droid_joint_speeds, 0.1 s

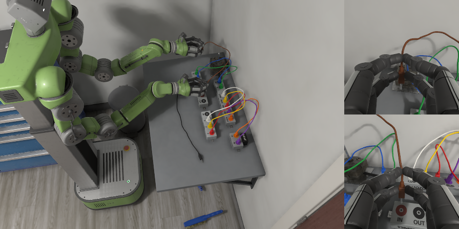R joints -29 -13 50 66 -28 -40 137, 672 27 107, 96 12 -25, 14 -99 4, 0, tips 18 -5 147, 18 9 148, -18 11 147, -18 -11 146. L joints -2 -18 59 77 -1 -53 113, 692 223 193, 95 15 -28, 14 -99 -7, 0, tips 18 7 143, 18 -6 142, -18 -11 146, -18 12 146. Torso joints 675. Base. Camera 440 -899 1246, 3 56 -82, 99 -14 -6

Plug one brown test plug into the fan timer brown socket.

[0.00, 0.00, 0.00, 0.00, 0.00, 0.00, 0.00, 1.00, 0.000, 0.000, 0.000, 0.000, 0.000, 0.000, 0.000, 0.000, 0.000, 0.000, 0.000, 0.000, 0.00, 0.00, 0.00, 0.00, 0.00, 0.00, 0.00, 0.93, 0.000, 0.000, 0.000, 0.000, 0.000, 0.000, 0.000, 0.000, 0.000, 0.000, 0.000, 0.000, 0.000, 0.000, 0.000, 0.00]
